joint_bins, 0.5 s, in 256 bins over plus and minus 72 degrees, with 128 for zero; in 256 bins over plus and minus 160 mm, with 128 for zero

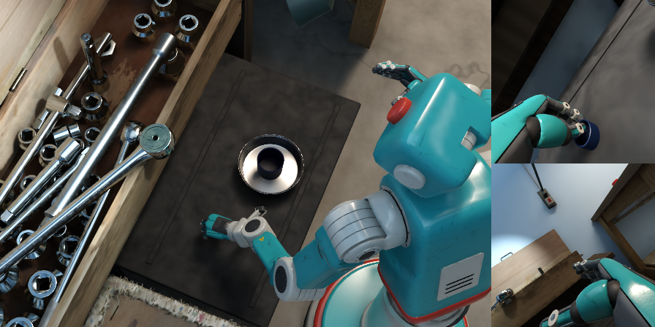R joints 53 67 -67 120 -124 -26 -92, 366 -60 677, -3 99 13, 99 1 17, 63, tips 10 -8 81, 14 69 82, 3 70 83, -8 70 80, -19 69 68. L joints 13 22 -11 60 -50 -33 101, 337 317 323, 19 19 -96, -70 -66 -27, 0, tips 10 -27 82, 14 -37 83, 3 -37 82, -8 -31 80, -18 -33 72. Torso joints 33. Camera -225 482 1996, 37 -16 -91, -37 -93 1

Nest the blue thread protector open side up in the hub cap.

128 128 128 128 128 128 128 255 128 128 128 128 128 128 128 128 128 128 128 128 128 128 128 125 130 128 136 135 125 121 0 128 128 128 128 128 128 128 129 128 128 129 129 128 128 128 128
